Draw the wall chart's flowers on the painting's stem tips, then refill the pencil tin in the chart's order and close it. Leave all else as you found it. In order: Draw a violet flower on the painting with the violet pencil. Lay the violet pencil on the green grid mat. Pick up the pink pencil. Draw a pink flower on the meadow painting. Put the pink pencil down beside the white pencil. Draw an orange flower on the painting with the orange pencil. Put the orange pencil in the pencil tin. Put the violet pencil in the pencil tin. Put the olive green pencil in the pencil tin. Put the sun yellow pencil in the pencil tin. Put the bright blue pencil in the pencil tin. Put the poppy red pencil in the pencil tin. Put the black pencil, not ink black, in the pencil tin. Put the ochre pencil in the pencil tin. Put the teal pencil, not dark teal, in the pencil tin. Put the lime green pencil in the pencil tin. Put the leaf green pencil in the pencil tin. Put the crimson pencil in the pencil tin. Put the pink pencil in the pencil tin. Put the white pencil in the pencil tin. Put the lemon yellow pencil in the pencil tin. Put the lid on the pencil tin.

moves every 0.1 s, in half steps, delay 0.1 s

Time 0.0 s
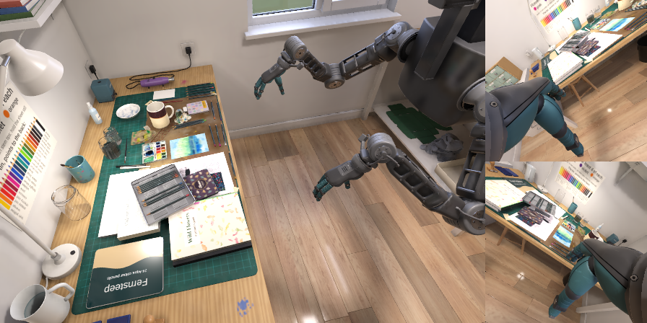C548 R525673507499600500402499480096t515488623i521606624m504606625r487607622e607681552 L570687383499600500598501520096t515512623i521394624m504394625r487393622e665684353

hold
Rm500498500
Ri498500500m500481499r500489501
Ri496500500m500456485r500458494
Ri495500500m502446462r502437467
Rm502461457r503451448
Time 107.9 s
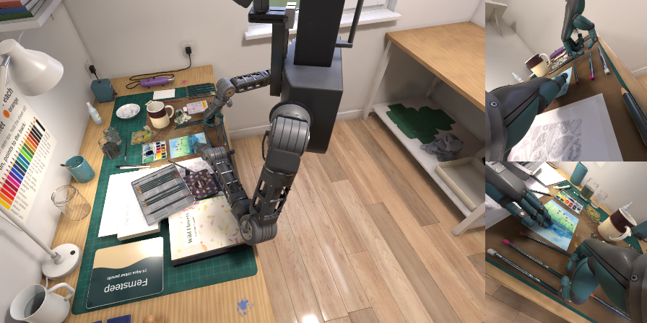C548 R455723513513599503403514480006t518532606i518562608m506544574r490540566e549680565 L446732465485596522555527421021t555396575i524366608m505354609r485365607e505697353

R502510502
R502512500
R502512500
R502512500
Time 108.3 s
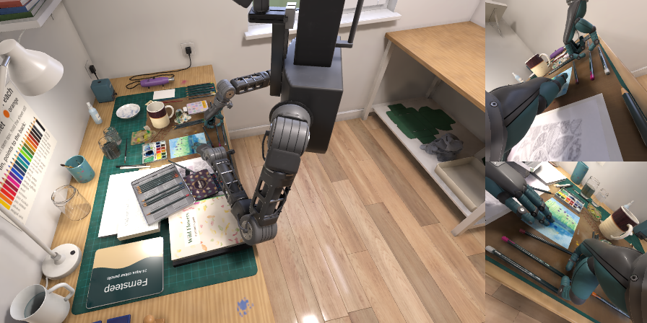C548 R455725513513599503403514480006t518532606i518562608m506544574r490540566e550680564 L446732465485596522555527421021t555396575i524366608m505354609r485365607e505697353

R502512500
R502512498
R502512500
R504500499
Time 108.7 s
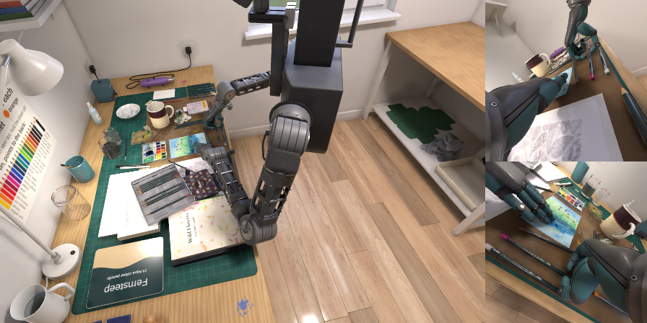C548 R454727513513599503403513480005t518532606i519560607m506544574r490540566e550680564 L446732465485596522555527421021t555396575i524367608m505354609r485365607e505697353

Ri499502501
Ri499502501
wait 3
R504502499t500505500i501495500
R506504501
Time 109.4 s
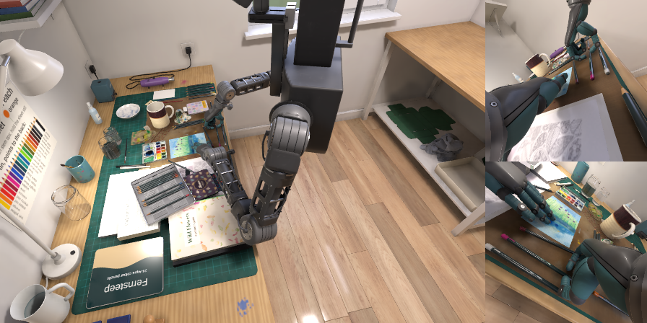C548 R455726513513599503403513480004t518533606i518561608m507544574r490540566e550680564 L446732465485596522555527421021t555396575i524367608m505354609r485365607e505697353

Ri501495500
R504502499i500495500
hold
Rt500497500i499500500
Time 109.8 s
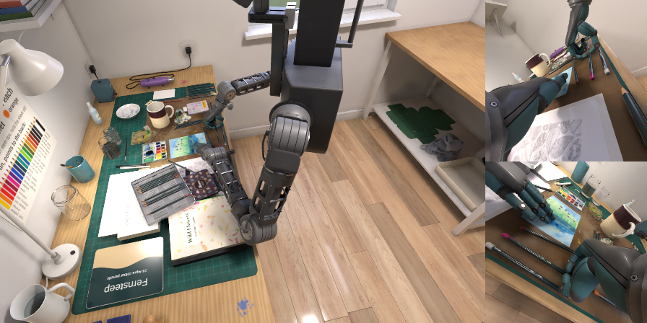C548 R455726513513599503403513480000t518536607i519555608m507544574r490540566e551680564 L446732465485596522555527421021t555396575i524367608m505354609r485365607e505697353

R504502499t500505496i501495496m500500499r500500499
Rt501510493i502490493m500500497r500500497
Rt501512494i502489494
Ri502488494m500500497r500500497
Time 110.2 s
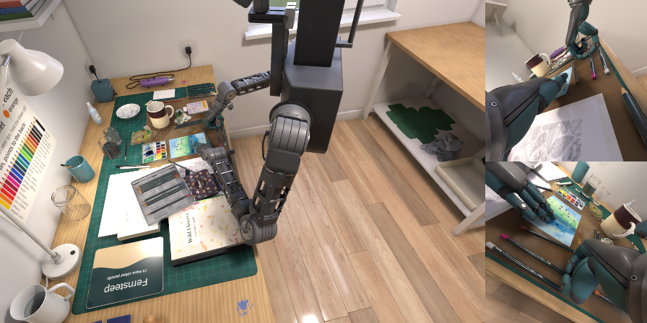C548 R456727513513599503403513480000t518536606i521555607m507544572r490540564e551680564 L446732465485596522555527421021t555396575i524367608m505354609r485365607e505697353

R502502500491500497500t501513493i500488493m500500497r500500497
R502502502477500495500t503514492i502487491m500500497
R503500504467500493500t503515492i503486491m500500497r500500497
R503500504462500492500t503516491i503485490m500500497
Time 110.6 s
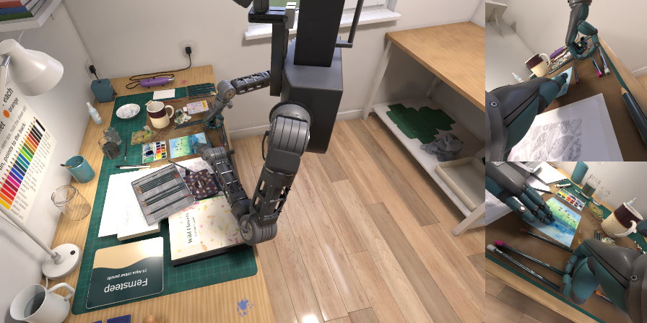C548 R456726513515599493403513479000t517536606i519554608m507544568r490540561e552678566 L446732465485596522555527421021t555396575i524367608m505354609r485365607e505697353

R499498504462502492500
R499498504463502494500t502517489i503485489m500500497r500501498
R500490502471500494500
R502476502485500496500t502518489i503484489m500501498
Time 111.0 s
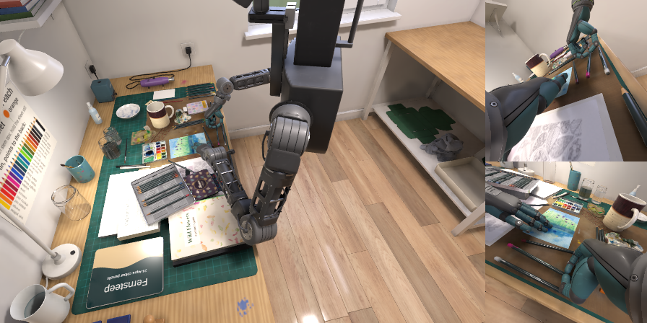C548 R456725512521591465404513475000t518536607i519554608m507544564r490541558e554677567 L446732465485596522555527421021t555396575i524366608m505354609r485365607e505697353

R489460494494502499500r500501499
R471452480494502501500
R448454464490504502500
R428466453486506502500t502518488m500500499r500501499
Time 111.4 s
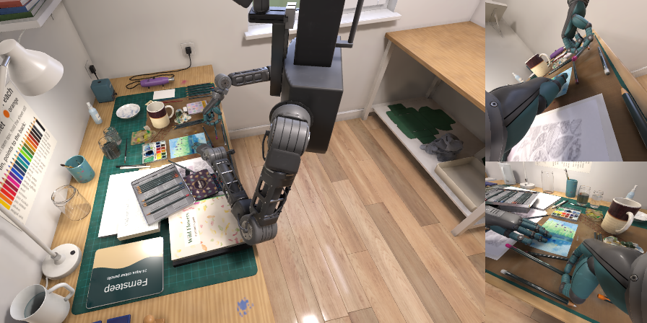C548 R451717510521590461404511475000t518536607i519554608m507545563r490542557e548679565 L446732465485596522555527421021t555396575i524366608m505354609r484365607e505697353

R419480446484506502500
R414488445484506502500
R414494445484506502500
R414496445484506502500
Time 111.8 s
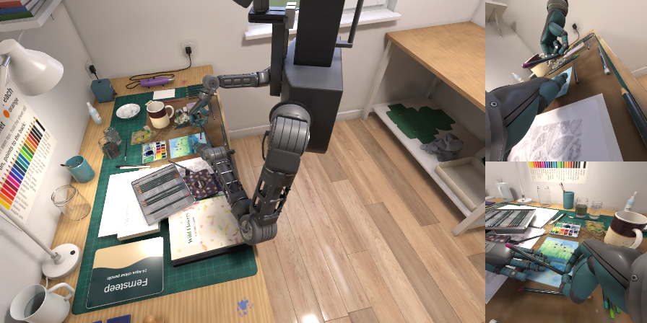C548 R431712497517584449403507479000t518536607i519554608m507545563r490543556e532685555 L446732465484596522555527421021t555396575i524366608m505354609r485365607e505697353

R414498445484508502500
R414498445484508502500
R414500445484508502500
R414500445484508502500
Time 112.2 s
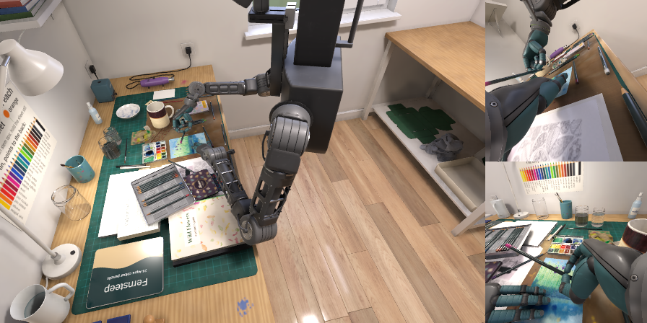C548 R415711486514578440402504482000t518536607i519554608m507545563r490543556e517687543 L446732465484596522555527421021t555396575i524366608m505354609r485365607e505697353

R421502448486508502500
R430502454488508504500
R448504466490506504500
R466506479494504501500
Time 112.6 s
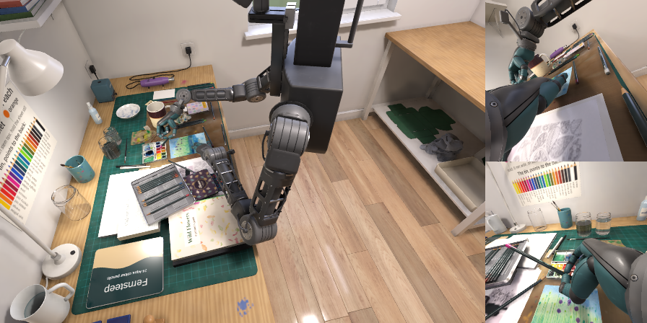C548 R398711476510572432401501487000t518536607i519554608m507545563r490543556e505685531 L446732465484596522555527421021t555396575i524366608m505354609r485365607e505697353

R484506490496502501500
R495504497
hold
hold
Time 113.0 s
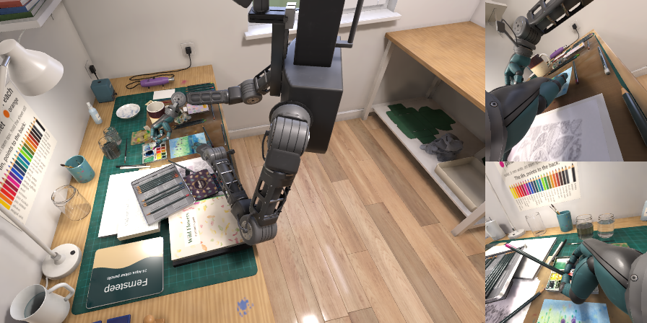C548 R395712474509570430401500487000t518536607i519554608m507545563r490543556e503684529 L446732465485596522555527421021t555396575i524366608m505354609r485365607e505697353

R516506498
R530510495
R549516490
R563520488
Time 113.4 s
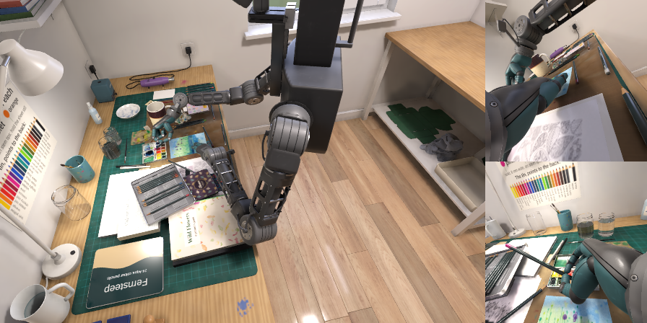C548 R399713473509571430401500488000t518536607i519554608m507545563r490543556e508687531 L446732465485596522555527421021t555396575i524366608m505354609r485365607e505697353

R567524488500500500500
R559524489
R537522492500500500500
R520520497
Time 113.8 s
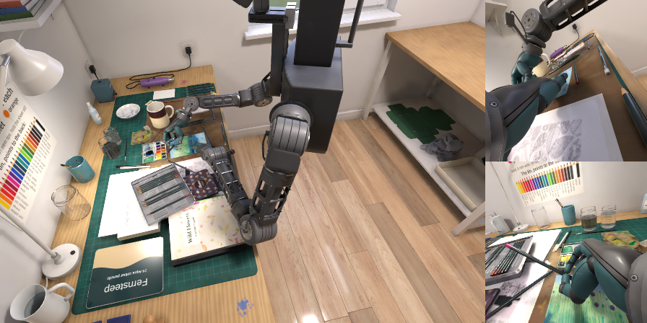C548 R411718471508571430401500488000t518536607i519554608m507545563r490543556e519692534 L446732465485596522555527421021t555396575i524366608m505354609r485365607e505697353

R508512499
hold
hold
R502502498
R502504498
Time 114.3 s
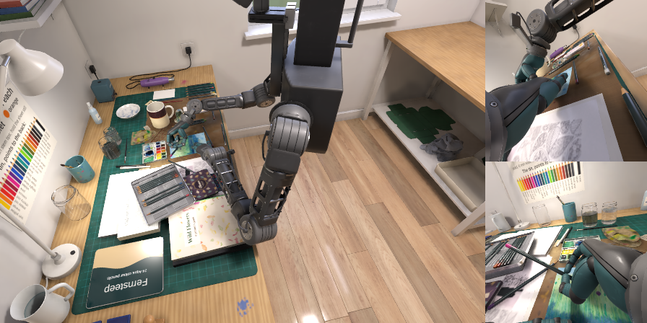C548 R412720471508571430401500488000t518536607i519554608m507545563r490543556e519693534 L446732465485596522555527421021t555396575i524366608m505354609r485365607e505697353

R502506500
R502506500
R502506500
R502506498
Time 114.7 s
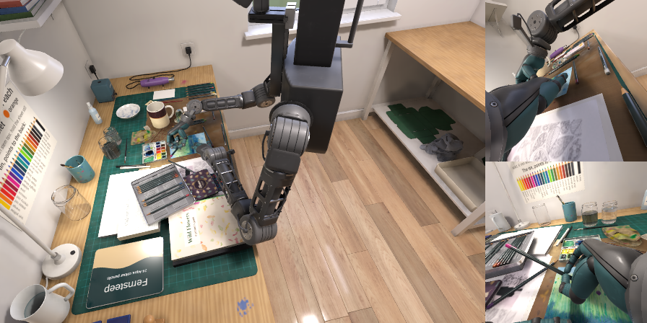C548 R412721470508571430401500488000t518536607i519554608m507545563r490543556e519693533 L446732465485596522555527421021t555396575i524366608m505354609r485365607e505697353

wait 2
R502502500
hold
R502504500
hold
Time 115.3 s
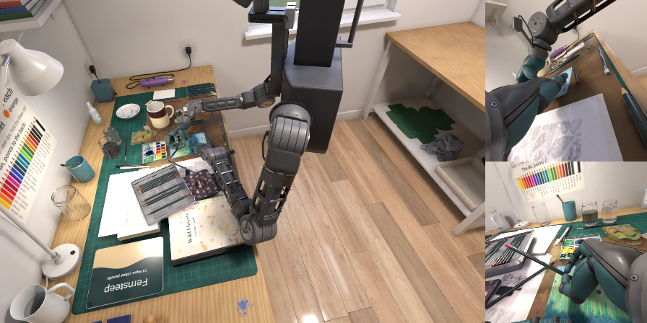C548 R412721470508571430401500488000t518536607i519554608m507545563r490543556e519693533 L446732465485596522555527421021t555396575i524366608m505354609r485365607e505697353

hold
R502502500
hold
R502504500
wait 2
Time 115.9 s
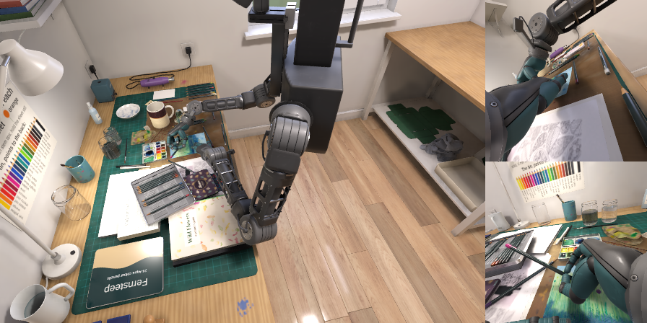C548 R412722470508571430401500488000t518536607i519554608m507545563r490543556e519693533 L446732465485596522555527421021t555396575i524366608m505354609r485365607e505697353

R502502500
R502504500
hold
R504504497
hold
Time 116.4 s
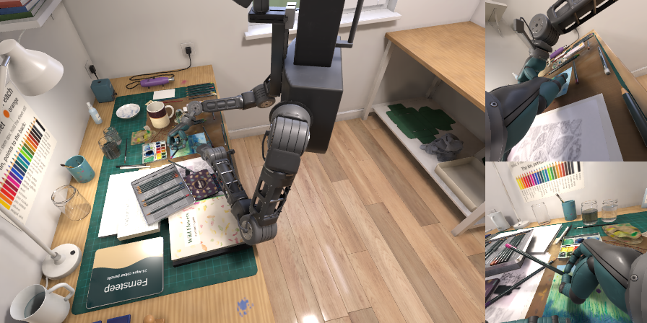C548 R412722470508571430401500488000t518536607i519554608m507545563r490543556e520693533 L446732465485596522555527421021t555396575i524366608m505354609r485365607e505697353

R502504500
hold
R502500500
hold
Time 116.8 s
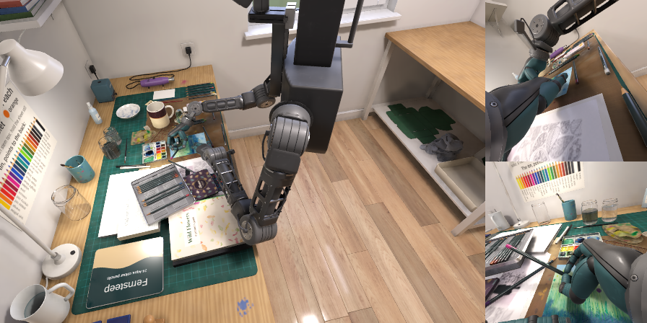C548 R412723470508571430401500488000t518536607i519554608m507545563r490543556e520693533 L446732465485596522555527421021t555396575i524366608m505354609r485365607e505697353

hold
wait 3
R502504500
hold
R502504498
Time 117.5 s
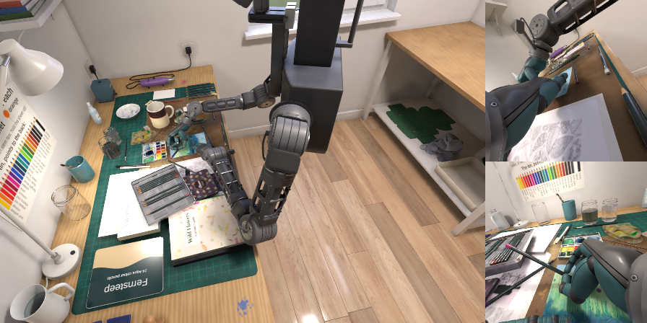C548 R412723470508571430401500488000t518536607i519554608m507545563r490543556e520693533 L446732465485596522555527421021t555396575i524366608m505354609r485365607e505697353

R504504497
hold
R504502501
R502500502t502517489i503483487
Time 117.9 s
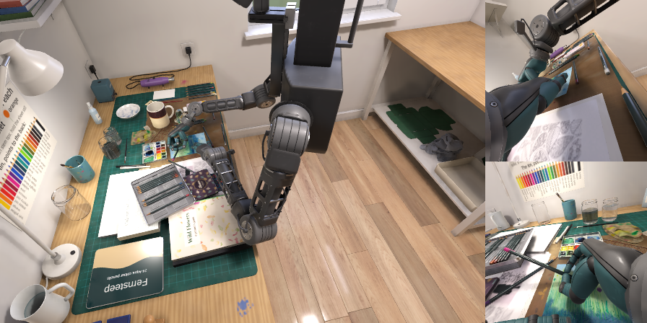C548 R412723470508571430401500488000t518537606i519554609m507545563r490543556e520693533 L446732465485596522555527421021t555396575i524366608m505354609r485365607e505697353

R500500502
hold
R500502498
R501502496
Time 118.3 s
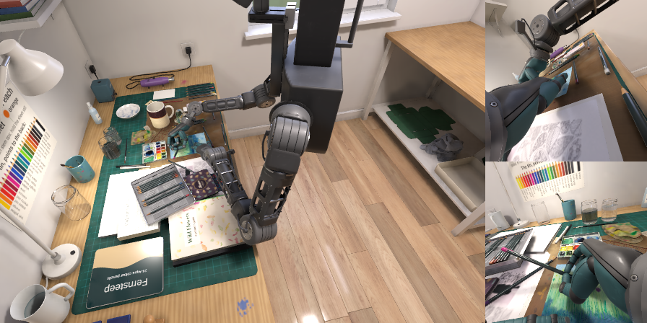C548 R412723471508571430401500488000t518537606i519554608m507545563r490543556e520693533 L446732465485596522555527421021t555396575i524366608m505354609r485365607e505697353

R503502495
hold
R504502499
R502500502
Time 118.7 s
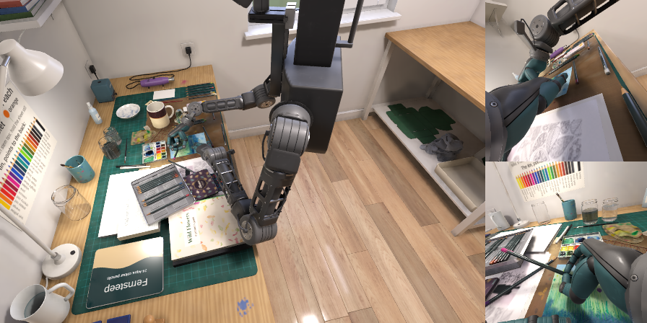C548 R412723470508571430401500488000t518537606i519554608m507545563r490543556e520693533 L446732465485596522555527421021t555396575i524366608m505354609r485365607e505697353

R502498502
hold
hold
hold
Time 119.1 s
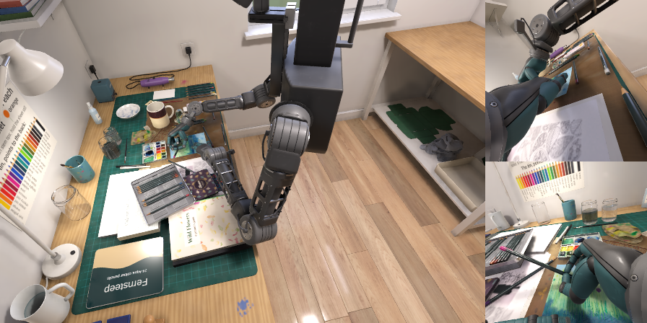C548 R412723471508571430401500488000t518537606i519554608m507545563r490543556e520693533 L446732465485596522555527421021t555396575i524366608m505354609r485365607e505697353

hold
hold
R504502497
R508502499
R510504496
